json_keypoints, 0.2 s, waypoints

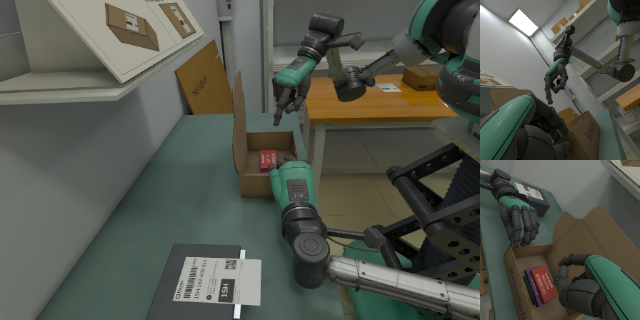R 470 -49 941, 6 4 -100, 76 64 8, 0, tips 33 79 95, 29 110 121, 5 40 64, -10 38 59, -22 38 55. L 476 112 865, 5 -84 -55, -4 54 -84, 7, tips 15 -36 124, 21 -57 125, 3 -58 125, -12 -59 121, -28 -60 109. Base. Camera 534 565 1201, 10 -84 -54, -99 -8 -7
{"right": {"points": [462.7, -54.0, 1060.8, 462.5, -55.0, 940.4, 477.8, -42.2, 941.9], "thumb": [32.9, 78.6, 94.8], "index": [29.0, 110.1, 121.5], "middle": [5.5, 39.8, 64.3], "ring": [-9.6, 38.1, 59.0], "little": [-22.1, 37.7, 55.2]}, "left": {"points": [470.2, 212.4, 930.4, 475.7, 119.5, 853.5, 476.9, 104.7, 876.1], "thumb": [14.7, -35.5, 124.1], "index": [21.2, -57.4, 125.0], "middle": [3.1, -57.7, 124.9], "ring": [-12.4, -58.8, 121.4], "little": [-27.9, -60.3, 109.2]}, "base": [0.0, 0.0, 0.000]}

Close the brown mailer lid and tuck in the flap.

{"right": {"points": [469.8, -18.4, 1072.5, 468.0, -19.7, 952.1, 485.0, -9.4, 953.4], "thumb": [32.8, 78.3, 94.4], "index": [29.0, 109.7, 121.5], "middle": [5.5, 39.7, 64.9], "ring": [-10.2, 37.4, 59.3], "little": [-21.9, 37.0, 55.3]}, "left": {"points": [471.4, 211.3, 919.9, 476.2, 117.6, 844.4, 477.3, 106.5, 860.9], "thumb": [14.5, -35.5, 124.1], "index": [20.4, -48.4, 122.5], "middle": [4.2, -46.6, 120.1]}, "base": [-0.1, -0.2, 0.000]}
